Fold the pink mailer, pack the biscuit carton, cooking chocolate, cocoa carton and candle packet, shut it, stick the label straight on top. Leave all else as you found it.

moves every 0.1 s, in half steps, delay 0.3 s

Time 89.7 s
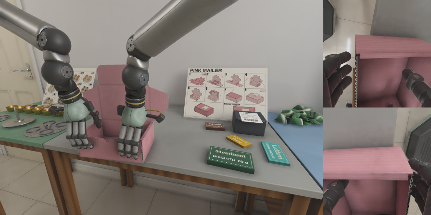C518 R474570375490598514481512403098t500442645i523558647m500558647r477558646e533464324 L435565380515596524514474595084t500552645i523450647m500450647r477450647e366458390

R517500565500506500500 L519498574500506500500
R518502575500506500500 L521502584501506499500
R518500578500506500500 L521500586501508499500
R521498575501506499500 L519498585500508500500
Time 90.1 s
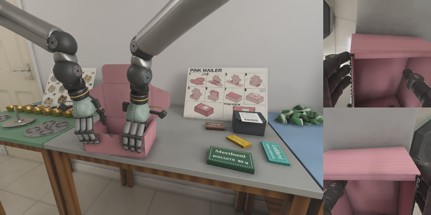C518 R476570387490598514477512403099t500441645i523558647m500558647r477558646e528463329 L439565393516596523518475595085t500552645i523450647m500449647r477449647e364457391

R518498567501506499500 L518498578500506500500
R515498555500506500500 L517498562501504499500e523500497
R511498540 L513498544
R507498524503502500500 L507498527501502499500
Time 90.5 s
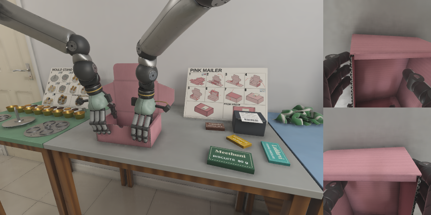C518 R480570402491599515473512404099t500441645i523558647m500558647r477558646e522464334 L443565410517596522522475594085t500552645i523450647m500449647r477449647e365457391

R503498511 L500498511
hold
hold
L500500497
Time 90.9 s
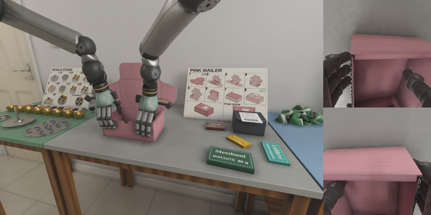C518 R482570410491598515471512405099t500441645i523558647m500558647r477558646e516466338 L445565419519596522524474594085t500552645i523450647m500449647r477449647e368457390

hold
hold
R500498494
hold
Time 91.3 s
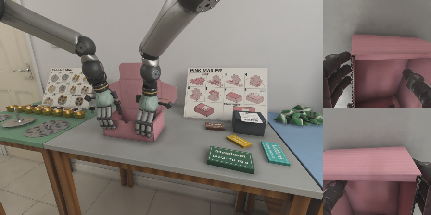C518 R482570410491598515471512405099t500441645i523558647m500558647r477558646e516466338 L445565419519596522524474594085t500552645i523450647m500449647r477449647e368457390

hold
L500498497
hold
hold
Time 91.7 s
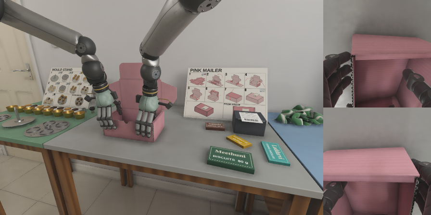C518 R483570410491598515471512405099t500441645i523558647m500558647r477558646e517465338 L445565419519596522524474594085t500552645i523450647m500449647r477449647e368457390

R493454476t500496500i500503500m500503500r500503501e516466493 L489458472
R490412453t500493500i500506500m500506500r500507501e538440479 L475420446
R502408434500504500500t500490500i500509500m500509500r500509500e551448463 L448420439496498501500e475466503
R517432421497512500500t500490500i500511500m500511500r500510500 L420446444492494503500e425466498
R536460420496526501500t500492501m500510500r500510500 L403466456487490501500
R547482420494542503500i500507500 L396476460482488504500
